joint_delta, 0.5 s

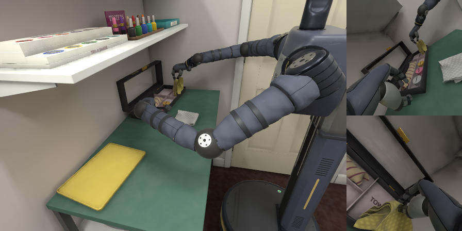R joints 66 58 -75 86 30 -42 47, 695 -398 590, 34 -20 -92, 94 3 35, 0, tips 14 37 126, 24 51 126, 8 51 127, -10 43 56, -22 42 51. L joints 50 24 -43 66 100 -52 -61, 662 56 560, 19 -46 -87, -33 80 -50, 30, tips 15 -24 124, 23 -69 126, 6 -69 125, -10 -40 66, -21 -39 60. Torso joints 685. Base. Camera 242 798 1021, 33 -80 -50, -94 -35 -6

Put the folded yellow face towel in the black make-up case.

R533400465321585551422500t504532486i496487494m497484491r500500500l500500500 L500500500499500500499501t500500500i500500500m500500500r500500500l500501500 B500500500
